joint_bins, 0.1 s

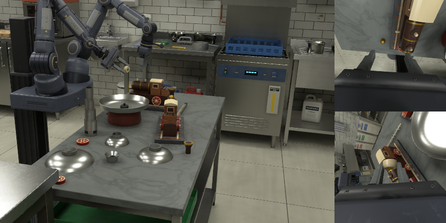R joints -95 37 -59 135 16 -14 74, 407 19 1020, 76 28 -59, -38 -55 -75, 31. L joints -14 29 -10 92 -15 72 12, 451 204 996, -17 1 -99, -1 -100 0, 72. Torso joints 516. Base. Camera 1038 -1878 1441, -19 93 -31, 98 21 3

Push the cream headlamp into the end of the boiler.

129 136 141 125 126 117 128 0 125 140 130 121 131 129 132 168 128 128 128 128
